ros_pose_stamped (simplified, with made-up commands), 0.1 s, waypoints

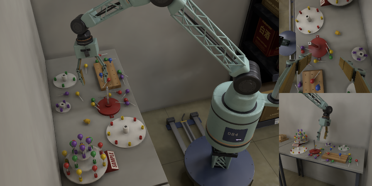R 21 -833 170, 17 15 -97, 16 -98 -12, 113. Base. Camera 1372 -430 1397, -72 -7 -69, -11 99 0
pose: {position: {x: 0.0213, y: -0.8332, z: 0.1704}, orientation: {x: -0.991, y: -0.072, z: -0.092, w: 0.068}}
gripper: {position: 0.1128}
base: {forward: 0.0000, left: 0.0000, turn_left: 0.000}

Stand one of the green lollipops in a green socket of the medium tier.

pose: {position: {x: 0.0225, y: -0.8422, z: 0.1468}, orientation: {x: -0.977, y: -0.109, z: -0.157, w: 0.093}}
gripper: {position: 0.0802}
base: {forward: 0.0002, left: 0.0001, turn_left: 0.001}
